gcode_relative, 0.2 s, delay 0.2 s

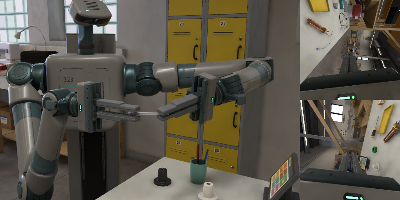R 558 189 241, 54 84 0, 0 0 -100, 14. L 561 262 241, 57 -81 -16, 26 -1 97, 5. Camera 1311 191 427, -98 5 -20, 5 100 1

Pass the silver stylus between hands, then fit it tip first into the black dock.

T1 G91 G1 X0.0 Y0.0 Z0.0 A0.0 B0.0 C0.0 S0.0
T2 G91 G1 X-0.4 Y0.0 Z0.6 A0.0 B0.0 C0.0 S29.7
